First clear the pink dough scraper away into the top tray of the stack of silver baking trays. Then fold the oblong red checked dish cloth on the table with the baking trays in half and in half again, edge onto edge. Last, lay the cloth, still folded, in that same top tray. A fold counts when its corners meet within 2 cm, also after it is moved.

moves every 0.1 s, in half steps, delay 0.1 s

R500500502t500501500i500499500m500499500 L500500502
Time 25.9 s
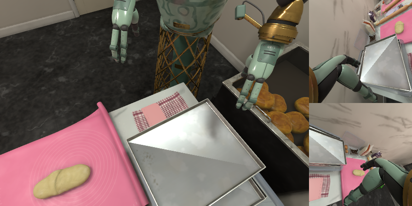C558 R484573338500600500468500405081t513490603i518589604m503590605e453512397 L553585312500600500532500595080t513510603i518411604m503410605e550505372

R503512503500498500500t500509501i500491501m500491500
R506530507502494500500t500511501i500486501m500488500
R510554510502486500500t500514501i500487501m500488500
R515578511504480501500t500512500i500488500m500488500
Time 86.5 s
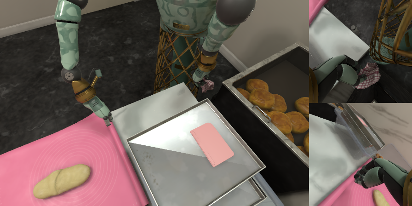C558 R457642320503600498567497426000t512536603i519542605m503541604e447559373 L553647370560574530567433533001t514464603i517450604m504451604e541549339

L466552485494500510500
L447522475491500516500
L440508471490500521500
L437504467490500521500
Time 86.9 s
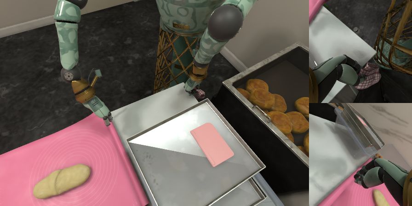C558 R457642320503600498567496426000t512536603i519542605m503541604e447559373 L544657365554580527572440535001t514464603i517450604m504451604e540559339

L433504466490500521500e505498497
L428502465490500521500e509500494
L426502466490500519500e500502500
L426502466492500518500
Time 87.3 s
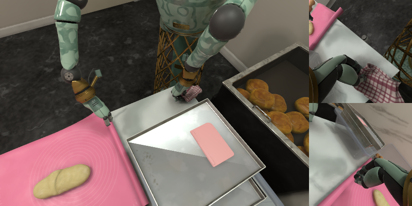C558 R457642320503600498567496426000t512536603i519542605m503541604e447559373 L528658357542588521579453539001t514464603i517450604m504451604e540558339

L428500465493500516500e488504509
L433500466493500514500e493506506
L447500473494500510500e493512506
L463500484495500507500e498512502
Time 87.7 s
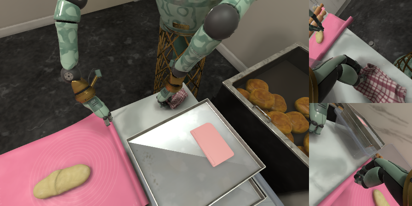C558 R457642320503600498567496426000t512536603i519542605m503541604e447559373 L512658350533593516584464541001t514464603i517450604m504451604e538559340

L482502492496500509500t500495498i500505499m500501500e511518493
L495502497494500512500t499505500i500499500m500497500
L500500498495500513500t499512502i500494501m500493501
L498498498495500513500i500495501m500495501
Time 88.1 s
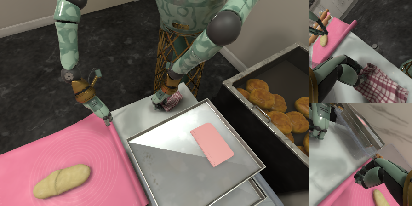C558 R457642320503600498567496426000t512536603i519542605m503541604e447559373 L508659347526596513586471542004t513467603i518450604m504450604e540562339

L496498499493500514500t499513502i500492501m500492501
L494498499492500512500t500506500i500496500m500497500
L496492501494500512500t500507500i500494500m500494500
L500484500495500513500t500502500i500498500m500498500
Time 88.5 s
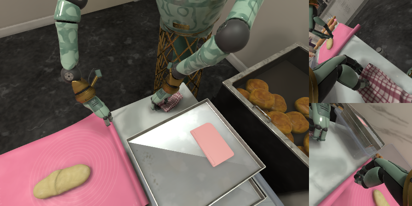C558 R457642320503600498567496426000t512536603i519542605m503541604e447559373 L506658347517598508588481543024t512479604i518442605m504442605e545565337

L504472501493500514500t500506500i500494500m500494500
L509462504492500512500t500503500i500497500m500497500
L521460510494500512500t500506500i500494500m500494500
L533464517494500512500t500503500i500497500m500497500
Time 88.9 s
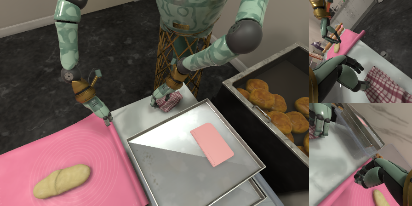C558 R457642320503600498567496426000t512536603i519542605m503541604e447559373 L507652347508600503589492544034t512484604i518437605m504437605e551564334

L542472523495500513500t500507500i500494500m500494500
L549482526494500512500t500503500i500497500m500497500
L546494522495500507500t500507500i500493500m500494500
L537502518499500504500i500495500m500495500e536516496
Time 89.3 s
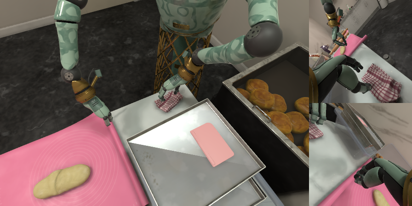C558 R457642320503600498567496426000t512536603i519542605m503541604e447559373 L515646351499600499590501544044t512489604i518432605m504432605e560564331

L521504512
L507502505
hold
hold
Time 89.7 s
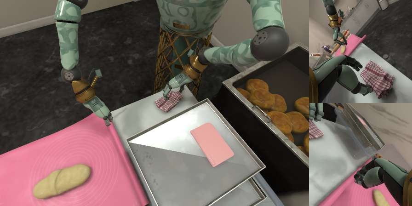C558 R457642320503600498567496426000t512536603i519542605m503541604e447559373 L519647353497600499590503544053t512494604i518427605m503427605e565566331

R516500515500500502500 L500504510499504504500t501495500i500504500m500504500
R533500527500502502500t500498500i500501500m500503500 L499508521496510509500t501487500i500512500m500512500
R551502544503506503500t500493501i500507501m500508501 L495512532495516513500m500512500
R566502557505506505500t500489501i500512501m500510501 L491516541494522518500t500499500i500502500m500502500
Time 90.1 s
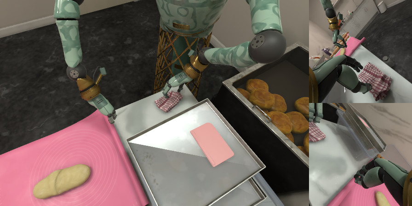C558 R462642324501600498566498425000t512536603i519543605m503542604e446557374 L518648355493600498592507539039t513487605i518434606m504434605e565568331

R576504564507506505500i500510500m500509501 L491516543492524520500t500495499i500503499m500501499
R581506567507508505500i499506499 L493516541492522520500t500499500i500504500m500504500
R581506567507508505500 L494512534495518515500t500496500m500505500
R581504567507508505500t501500501i499500500 L497512523498512511500t499500500i500501500m500500501
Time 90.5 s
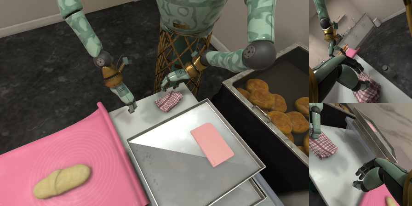C558 R478643337498600503562504421014t512526604i519553605m503552606e440557380 L515651364478597495595522523030t513482604i518440605m504439605e566577334

R579506568507508505500t501500500 L498522511499506506500t500492499i500505499m500502499
R578508564507506505500e511546495 L501532504t500499500i500501500m500501500
R575518557505504503500 L502530502t500496499i500504499m500503499
R568528546502504502500 L502522500t500502500i500498500m500501500
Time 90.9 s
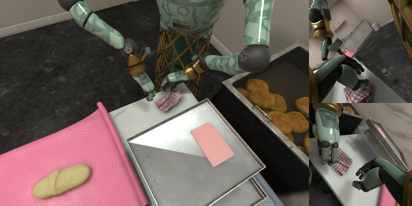C558 R494645351494600508557510418014t513526604i518553605m503552606e439566382 L515656366474597495595526519024t513478604i518443605m504441605e566582336

R550530532 L502514500
R531528520 L500508502t500502501i500498501
R515536511
R505544505
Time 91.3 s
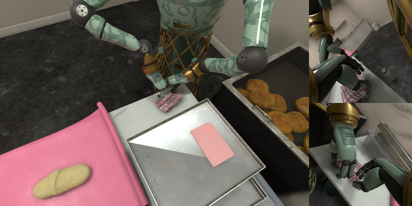C558 R504651357494599508556510418014t513526604i518553605m503552606e445576379 L515659366475597495595526519025t513479604i518441605m504442605e565584337

R500540502
R498530502
R498520502e503514505 Lt500502500
R500512500e503510503
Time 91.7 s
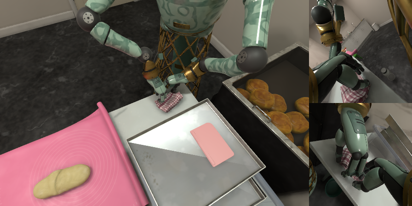C558 R504659358494599509556510418014t513526604i518553605m503552606e448582380 L515659366475597495595526519025t512479604i518442606m504442605e565584337

Re502504502
R500502502 Lt501502500
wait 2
L500504502t501502501
Ri499501500m501501500
R498502500500498500500 L502504502
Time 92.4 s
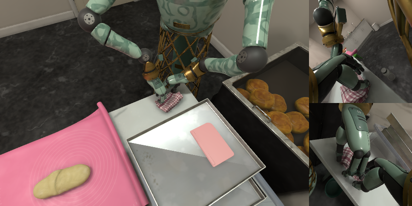C558 R504660357494599508556510418014t513526604i518552605m503552605e448583381 L515659366475597495595526519025t512479604i518442606m504442605e565585337

R496502499500494500500
R491502498500492502500m500502500
R489502498500492502500 Lt501504501
R489502496500490500500 Lt501505501
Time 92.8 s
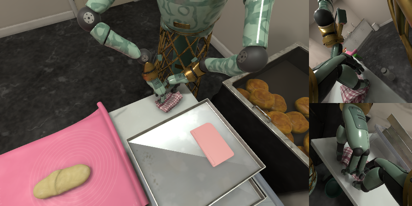C558 R504660357494599508559510420014t513526604i517552605m504552605e448582380 L515659366475597495595526519024t512478604i518442606m504442605e565584337

R489502496500490500500
R489502496500490500500 Lt501506501
R491502498500490500500i501501501
R493502497500492502500m499500501
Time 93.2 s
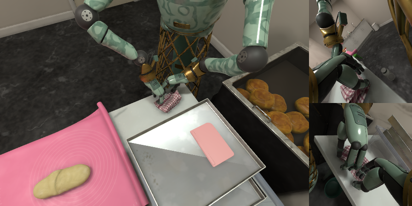C558 R502660356494600508565510425015t513526604i517552605m504554605e447579379 L515659366475597495595526519024t513478604i518442606m504442605e565584337

R494502499500494502500 Lt501506501
hold
Lt501507501
hold
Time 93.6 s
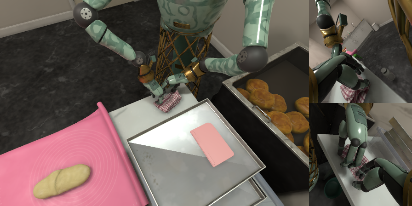C558 R501660356493599508568510428015t513526604i518553606m503553606e447578379 L515659366475597495595526519024t513479604i518442606m504442605e565584337

Rm500499500
Ri499500500 L500504502t501508501
L500498502
L500490502
L500476502
Ri500501500m500501500 L500466500t500502499i500496499m500496500
L504474499499498496500t499500499i500495500m500495500
